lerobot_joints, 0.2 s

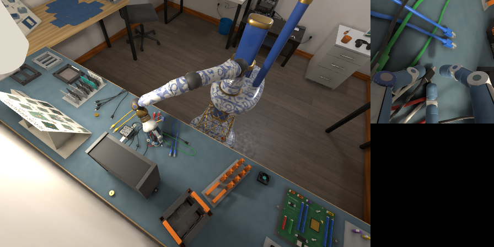R joints 29 78 -30 45 72 92 -70, 613 -237 26, 28 68 -68, 93 -1 37, 26, tips 0 -20 147, 18 11 147, -19 10 146. Torso joints 515. Base. Camera 962 41 953, -49 -18 -85, -45 89 7
{"j1.pos": 29.4, "j2.pos": 77.6, "j3.pos": -29.6, "j4.pos": 45.1, "j5.pos": 72.0, "j6.pos": 91.5, "j7.pos": -69.8, "grip.pos": 18, "thumb_x.pos": 0.0, "thumb_y.pos": -20.5, "thumb_z.pos": 146.8, "index_x.pos": 18.1, "index_y.pos": 10.7, "index_z.pos": 146.5, "middle_x.pos": -18.5, "middle_y.pos": 9.8, "middle_z.pos": 146.4, "t1.pos": 515.0, "forward.pos": 0.0, "left.pos": 0.0, "turn_left.pos": 0.0}

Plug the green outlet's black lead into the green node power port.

{"j1.pos": 29.3, "j2.pos": 77.7, "j3.pos": -29.5, "j4.pos": 45.2, "j5.pos": 72.1, "j6.pos": 91.3, "j7.pos": -69.9, "grip.pos": 11, "thumb_x.pos": 0.0, "thumb_y.pos": -14.6, "thumb_z.pos": 146.9, "index_x.pos": 14.2, "index_y.pos": 7.7, "index_z.pos": 146.5, "middle_x.pos": -14.5, "middle_y.pos": 7.6, "middle_z.pos": 146.4, "t1.pos": 514.9, "forward.pos": 0.0, "left.pos": 0.0, "turn_left.pos": 0.0}
